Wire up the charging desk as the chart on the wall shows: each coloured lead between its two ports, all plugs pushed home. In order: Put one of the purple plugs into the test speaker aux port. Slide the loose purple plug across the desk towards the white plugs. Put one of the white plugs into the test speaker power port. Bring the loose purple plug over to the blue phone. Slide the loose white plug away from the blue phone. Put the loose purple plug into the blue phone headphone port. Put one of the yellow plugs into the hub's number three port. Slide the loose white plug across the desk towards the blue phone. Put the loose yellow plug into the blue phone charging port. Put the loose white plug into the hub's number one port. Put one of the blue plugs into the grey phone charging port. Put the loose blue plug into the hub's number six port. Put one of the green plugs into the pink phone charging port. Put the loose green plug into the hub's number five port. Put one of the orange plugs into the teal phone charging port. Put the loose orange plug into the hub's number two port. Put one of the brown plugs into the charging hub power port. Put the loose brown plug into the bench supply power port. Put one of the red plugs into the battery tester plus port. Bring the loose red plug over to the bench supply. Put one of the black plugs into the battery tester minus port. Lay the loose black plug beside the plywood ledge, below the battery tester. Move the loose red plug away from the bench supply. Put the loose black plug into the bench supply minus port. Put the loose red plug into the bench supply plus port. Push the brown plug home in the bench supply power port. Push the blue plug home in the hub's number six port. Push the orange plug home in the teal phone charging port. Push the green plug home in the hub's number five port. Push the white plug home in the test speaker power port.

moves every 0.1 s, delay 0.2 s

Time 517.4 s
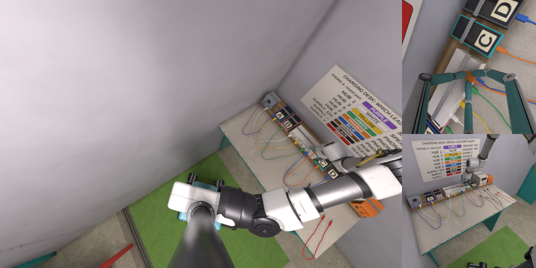C569 R674757319537590523424543452014t500487698i513506699m487506698e619612267

R495509497497501505500t500501500i494498499m506498499
R495509497t500502499i494498498
Rm506498498
hold
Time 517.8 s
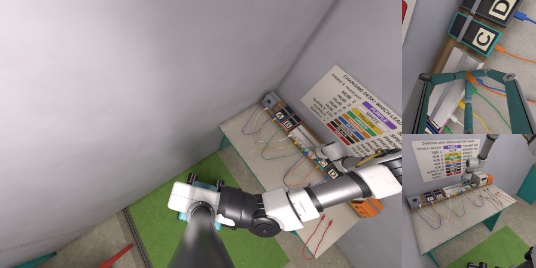C569 R673759318533592520422539452013t500488698i513505699m487505699e619614268

hold
hold
hold
R498500499
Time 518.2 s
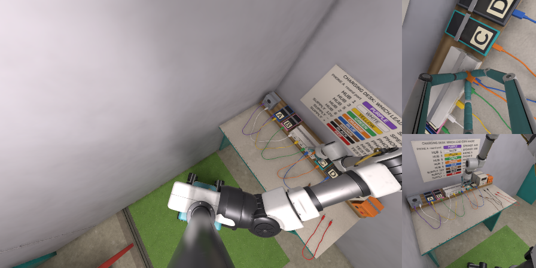C569 R673759318533592520421538452012t500490697i513505699m487505698e619614268

R498500498
hold
hold
hold
hold
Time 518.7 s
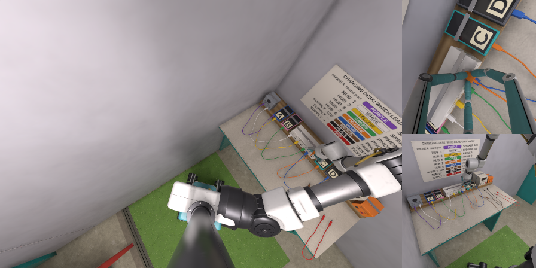C569 R673759318533592520421538452012t500490697i513505699m487505698e619614268

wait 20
R499502499501500499500
R499504499502499497500t500499501i495500499m505500499
R498504498m506499499
R496503497i494499498
R495502497501500499500t500499500i496500499m504500499
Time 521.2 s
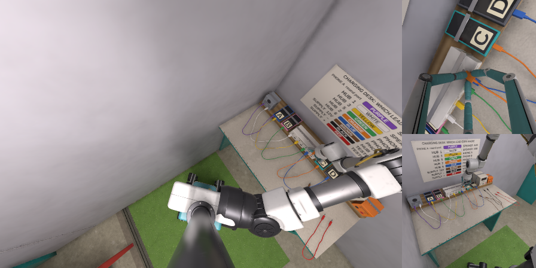C569 R673760318534591521422541452013t500489698i513505699m487505699e620615267

R494502497t500496501i500503500m500503500
R494503497t500492502i505506501m496505501
R495503497500500499500t500492502i505506501m495506501
R496504497503500495500t500493501
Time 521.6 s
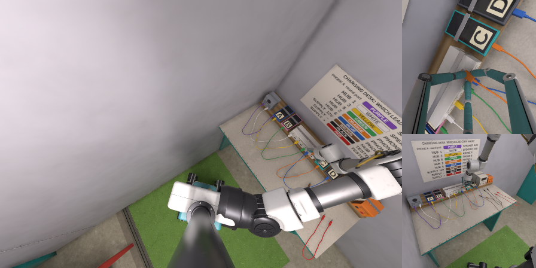C569 R672761317535591522423542452019t500484699i514507699m486507699e620615267

R496505497506500490500t500496500
R495506497509500486500
R496506497510500484500
R496506498510500484500
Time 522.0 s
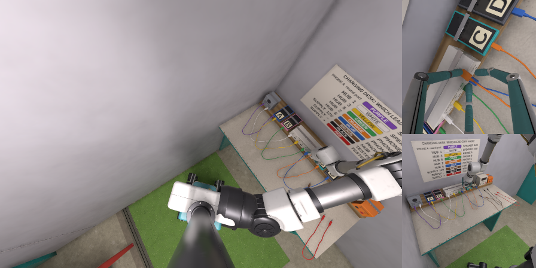C569 R672762317543586527427551454030t500477700i518511700m482511700e622616265

R497505499510499485500t500501500
R497504499507499489500
hold
Rt500502499
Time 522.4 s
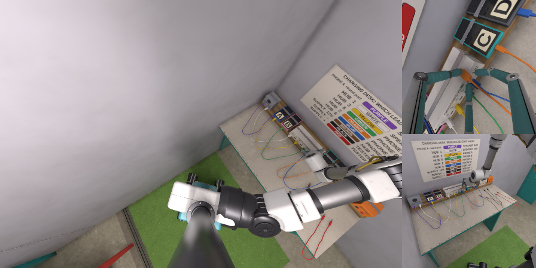C569 R672763317556575536437567460030t500477700i518511700m482511700e625623263

hold
Rt500502499
hold
hold
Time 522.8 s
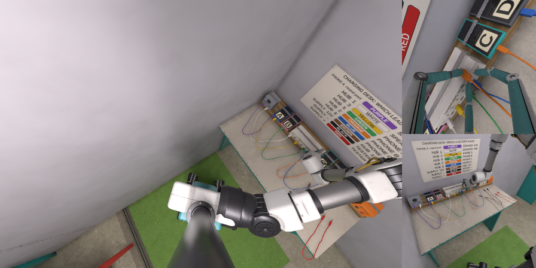C569 R672763317558573537438568461029t500479699i518511700m482511700e625624264

R499500499e508506479
Re513511465
Rt500501501e517518451
Re516521450
Re515526448
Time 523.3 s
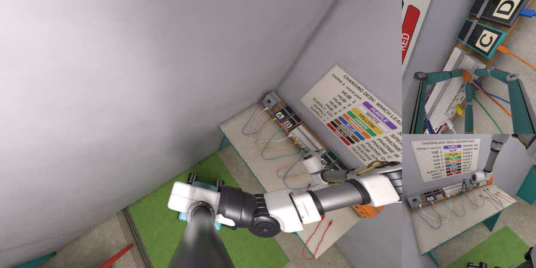C569 R672763317558573537438568461029t500479699i518511700m482511700e629626255

Rt500501500e513530448
Re510531451
R498501500501500499500t500502500i497498500m503498500e508535453
R497503499504500494500t500501500i496497500m505497500e506542459
